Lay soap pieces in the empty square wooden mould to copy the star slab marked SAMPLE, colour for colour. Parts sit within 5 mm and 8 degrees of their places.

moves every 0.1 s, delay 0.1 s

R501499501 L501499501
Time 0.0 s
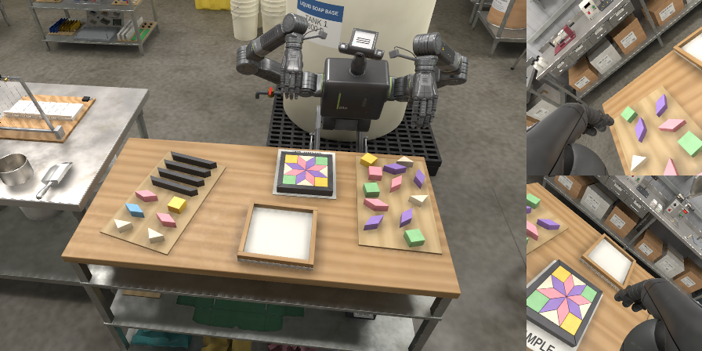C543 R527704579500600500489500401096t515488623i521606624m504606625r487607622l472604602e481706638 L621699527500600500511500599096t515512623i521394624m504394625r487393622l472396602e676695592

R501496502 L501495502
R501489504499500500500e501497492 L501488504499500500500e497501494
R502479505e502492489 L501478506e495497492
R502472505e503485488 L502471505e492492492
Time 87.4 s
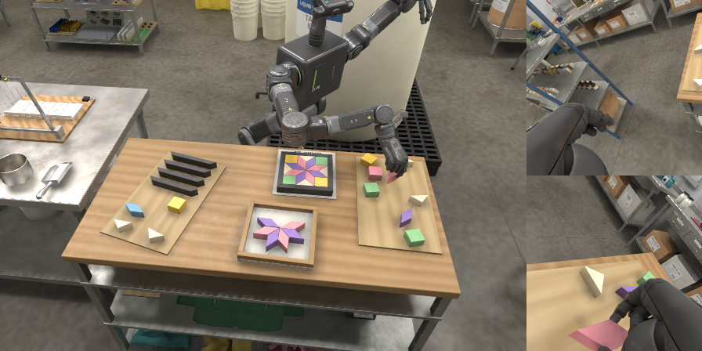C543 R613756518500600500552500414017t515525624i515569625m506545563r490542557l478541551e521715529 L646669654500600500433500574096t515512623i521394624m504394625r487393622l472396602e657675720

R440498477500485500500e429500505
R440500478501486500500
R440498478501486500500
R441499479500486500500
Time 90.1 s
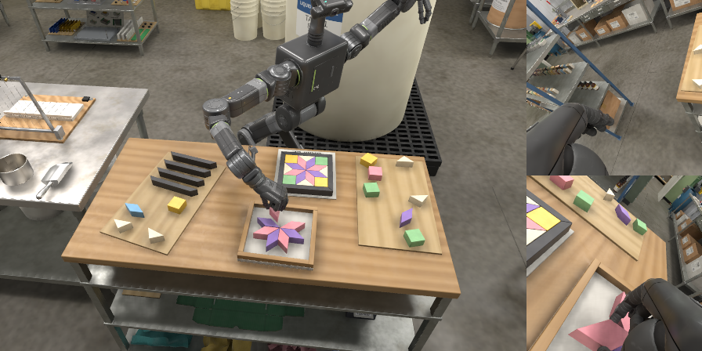C543 R506759479499600500599501483017t516525624i515569625m506545563r490543556l478542551e455715550 L645668653500600500433500574096t515512623i521394624m504394625r487393622l472396602e657675720

hold
hold
R502505501499498499500
R502510501499497498500
R501513500
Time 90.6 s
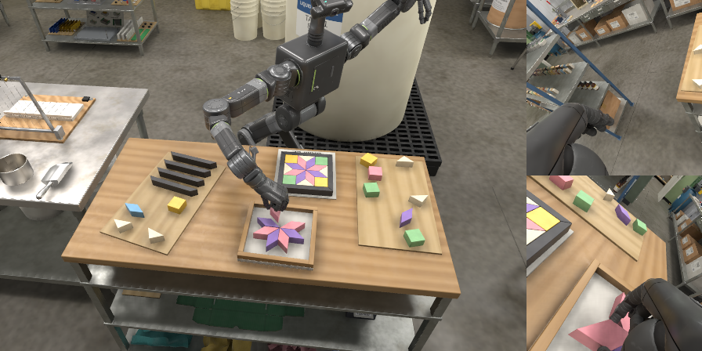C543 R507760478500600500599500484017t516525624i515569625m506545563r490543556l478542551e455715550 L645668653500600500433500574096t515512623i521394624m504394625r487393622l472396602e657675720

R501510498
R503506495
R503503493
R503502493
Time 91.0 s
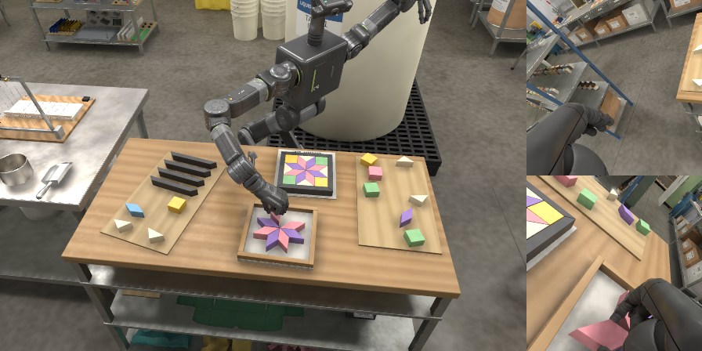C543 R507764477501600500599499486017t516525624i515569625m506545563r490543556l478542551e457716549 L645668653500600500433500574096t515512623i521394624m504394625r487393622l472396602e657675720

R502501495t500509499i501491498
Rt500503500i500497500
Rt500499500i500501500
Ri500501500
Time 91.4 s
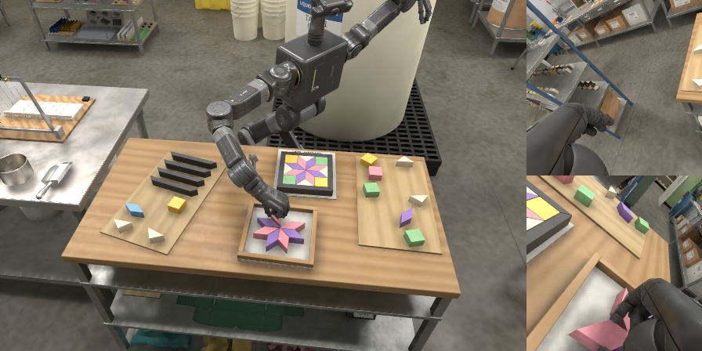C543 R508765475501600500599499486018t516524624i515569625m506545563r490543556l478542551e458716548 L645668653500600500433500574096t515512623i521394624m504394625r487393622l472396602e657675720

R501499500t500498500i500502500
Rt500498500i500502500
Rt500495500i500504500m500499504r500498502l500499501
Ri500504500m500499506r500499504l500500503
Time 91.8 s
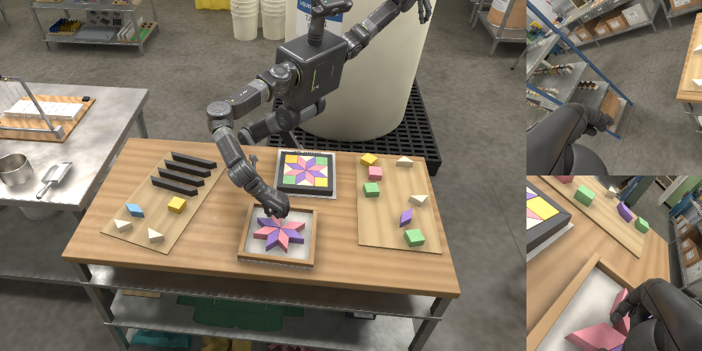C543 R508765475501600500599499486021t516522624i515572625m506545563r490543556l478542551e458716548 L645668653500600500433500574096t515512623i521394624m504394625r487393622l472396602e657675720

Ri500503500m500500506l500499504
Rm500500506r500499506l501498506
Rt500499500i500501500m500499505
Rm500499504r500499505
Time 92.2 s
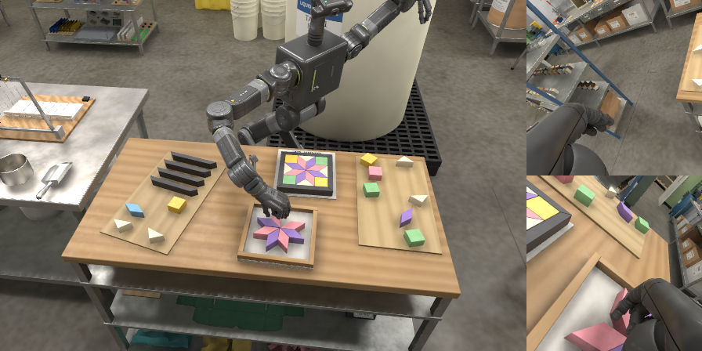C543 R508765475501600500599499486027t516518624i515576625m506544571r490541562l478540557e458716548 L645668653500600500433500574096t515512623i521394624m504394625r487393622l472396602e657675720

Rr500500502l500500502
Rr500500502
hold
hold
R507486501
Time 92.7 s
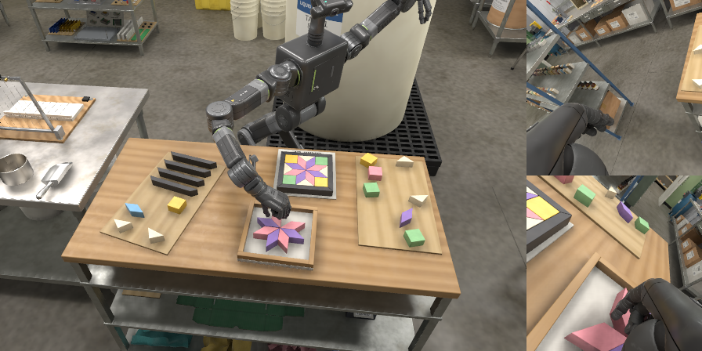C543 R508765475501600500599499486027t516518624i515576625m506543574r490540566l478539559e458716548 L645668653500600500433500574096t515512623i521394624m504394625r487393622l472396602e657675720

R515475501500501500500
R534474502500505500500
R549484503500510501500t500499500
R560493504500514501500
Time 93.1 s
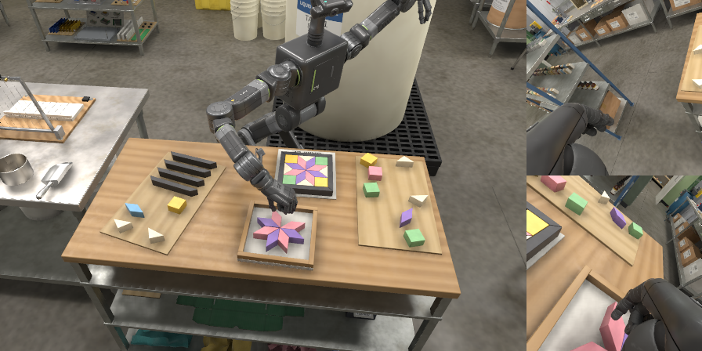C543 R515758476501600500598499482027t516518624i515576625m506543574r490540566l478539559e459716547 L645668653500600500433500574096t515512623i521394624m504394625r487393622l472396602e657675720

R563496503500515500500
R562498503500515500500
R562499503500515500500
R561499503500516500500
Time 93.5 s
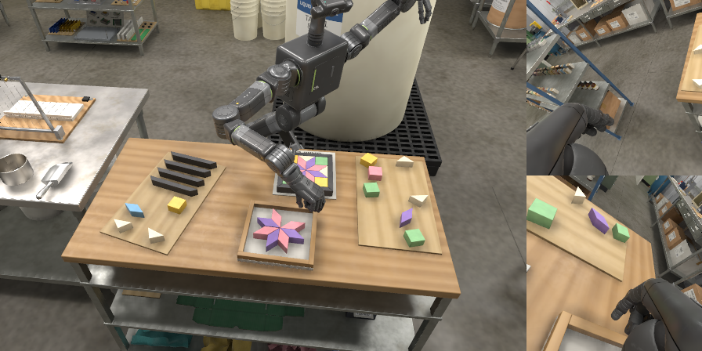C543 R538757477500600500593500464028t516517624i515576625m506543574r490540566l478539559e465717543 L645668653500600500433500574096t515512623i521394624m504394625r487393622l472396602e657675720

R561499504499516499500e531500482
R562499504499516499500e533499483
R562499504500516500500
R561499504500515500500
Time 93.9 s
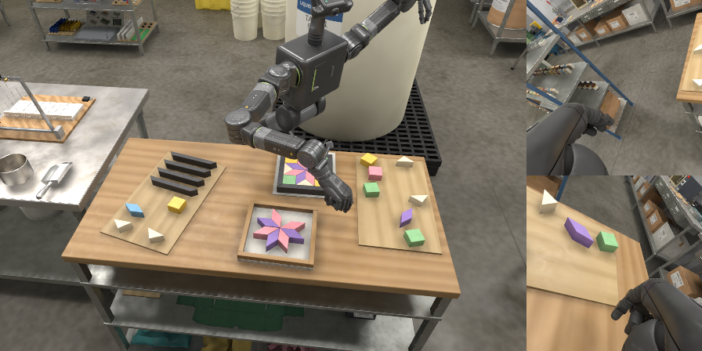C543 R564757478500600500582500443028t516517624i515576625m506543574r490540566l478539560e480718535 L645669653500600500433500574096t515512623i521394624m504394625r487393622l472396602e657675720

R561499503500516500500
R560499503500516500500
R561499503500516500500
R561499504499515500500
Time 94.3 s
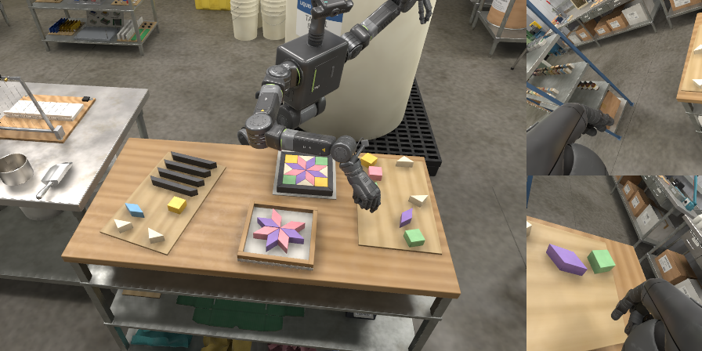C543 R584757479500600500571500429028t516517624i515576625m506543574r490540566l478539560e494718530 L645669653500600500433500574096t515512623i521394624m504394625r487393622l472396602e657675720

R561500504499515500500e561495497
R561500504500515500500e564494502
R559501503500515500500e565494507
R550508503499512500500
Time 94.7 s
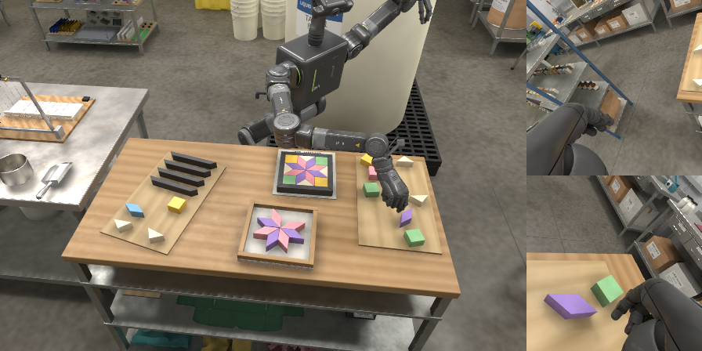C543 R611758480500600501553501416028t516517624i515576625m506543574r490540566l478539560e524716529 L645669653500600500433500574096t515512623i521394624m504394625r487393622l472396602e657675720

R539514502499509500500
R523518501
R509517501
R500511500
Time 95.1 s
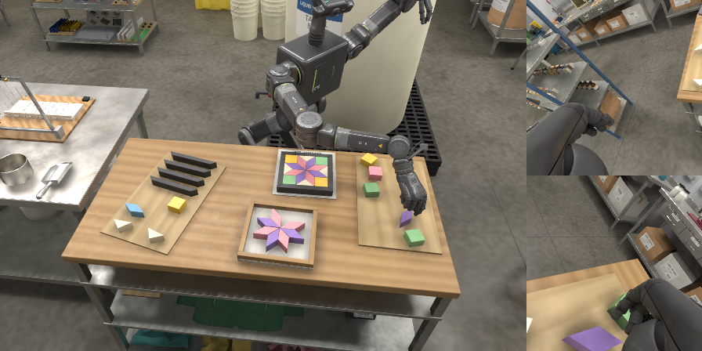C543 R622763480499600500547501411028t516517624i515576625m506543574r490540566l478539560e536717532 L646669653500600500433500574096t515512623i521394624m504394625r487393622l472396602e657675720

hold
hold
hold
hold
hold
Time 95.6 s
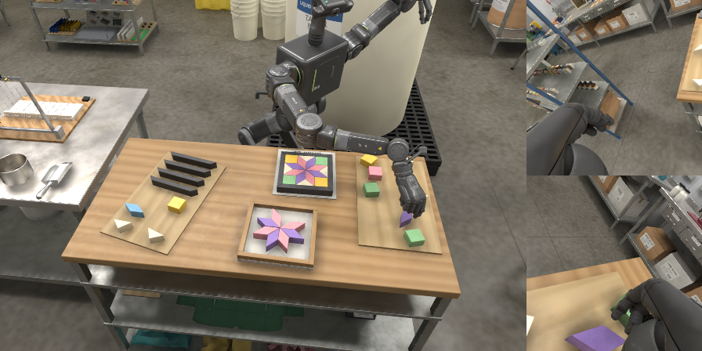C543 R622765480500600500547500412028t516517624i515576625m506543574r490540566l478539560e537719532 L645669653500600500433500574096t515512623i521394624m504394625r487393622l472396602e657675720

R498499501
R497498501
hold
hold
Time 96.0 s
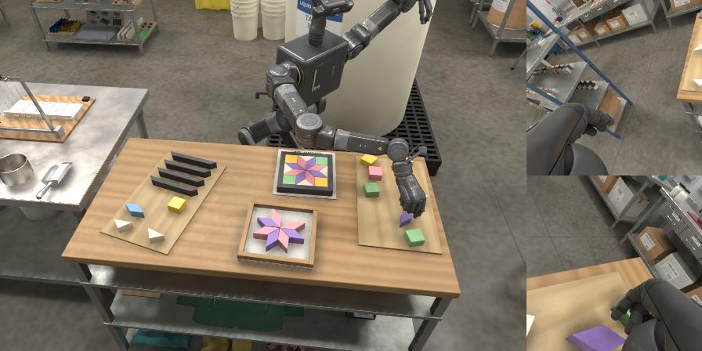C543 R621765480500600500547500412028t516517624i515576625m506543574r490540566l478539560e536719532 L646669653500600500433500574096t515512623i521394624m504394625r487393622l472396602e657675720

hold
R499507499
R499514499
R499517499
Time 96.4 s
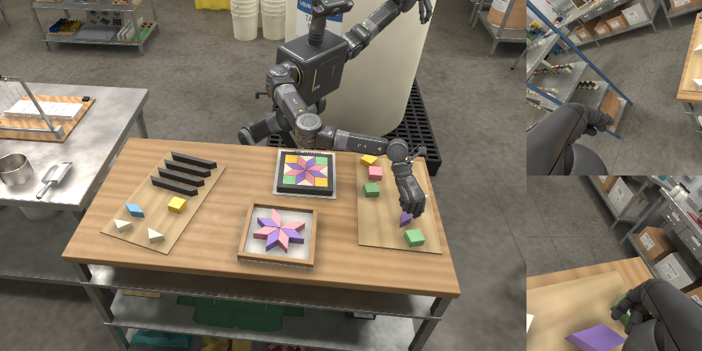C543 R621766480500600500547500412028t516517624i515576625m506543574r490540566l478539560e536719532 L646669653500600500433500574096t515512623i521394624m504394625r487393622l472396602e657675720

R499513500
hold
R498502501
hold
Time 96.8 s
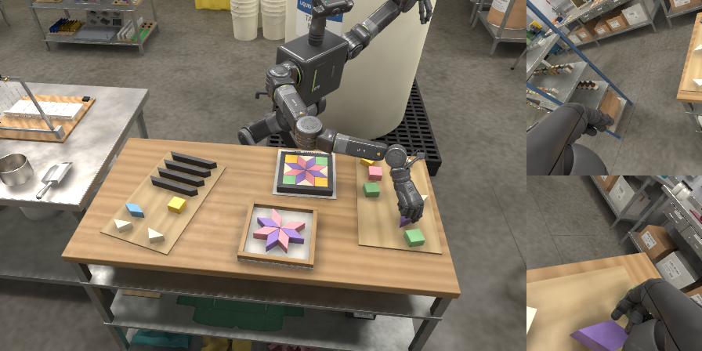C543 R621771480500600500547500412028t516517624i515576625m506543574r490540566l478539560e536722532 L646669653500600500433500574096t515512623i521394624m504394625r487393622l472396602e657675720

Rt500503500i500497500
Rt500508500i500492500
Rt500505500i500494500
Rt500505499i500496499m500500499r500500499l501500499
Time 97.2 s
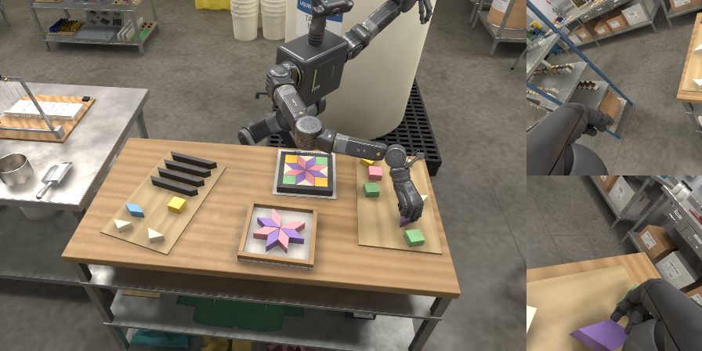C543 R621771480500600500547500412021t516522624i515572625m506543574r490540566l478539560e536722532 L646669653500600500433500574096t515512623i521394624m504394625r487393622l472396602e657675720

Rt500509498i501491498m500500497r500500497l501500497
Rt500512498i501488497
Rm500500497r500500497l500500497
Rt501511498m500500497r500500497
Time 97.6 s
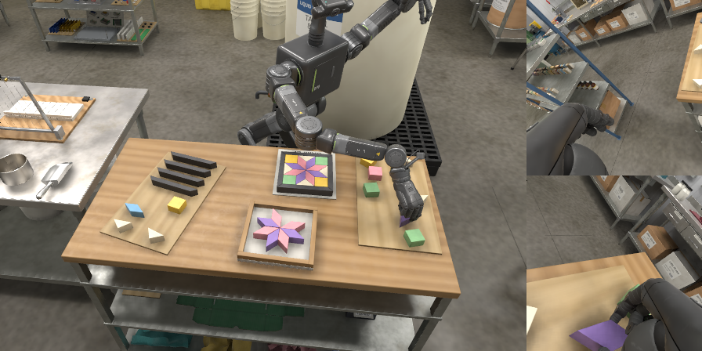C543 R621771480500600500547500412017t515524624i515569625m506543571r490540564l479539557e536722532 L646669653500600500433500574096t515512623i521394624m504394625r487393622l472396602e657675720

Rt501511498i501489498m500500497r500500497l501501498
Rm500500497r500500497l501501498
Rm500500497r500500497l500501498
hold
